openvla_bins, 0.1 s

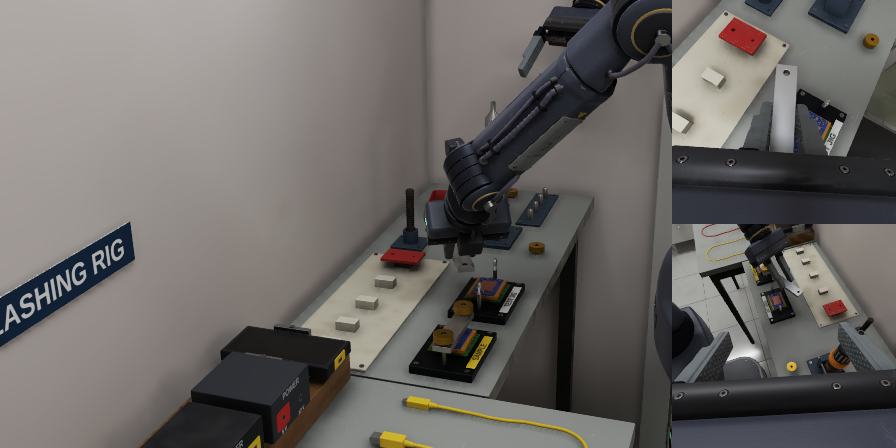R 352 -240 1546, -48 79 -37, -78 -20 59, 110. L 180 36 1419, 2 43 90, 100 -9 2, 23. Camera 619, -5 -94 -35

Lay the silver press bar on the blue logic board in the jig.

128 128 128 128 128 128 255 135 130 126 130 147 137 40
